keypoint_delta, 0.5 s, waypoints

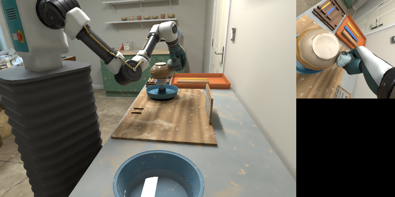R 153 228 1027, 18 95 -24, 31 18 93, 0, tips 17 46 121, 22 59 125, 4 55 125, -13 51 122, -28 54 109. Base. Camera 412, -2 36 93, 100 5 0

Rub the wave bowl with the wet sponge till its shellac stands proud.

R532544517465507512458507514t501521489i498483493m500493496 B500500500
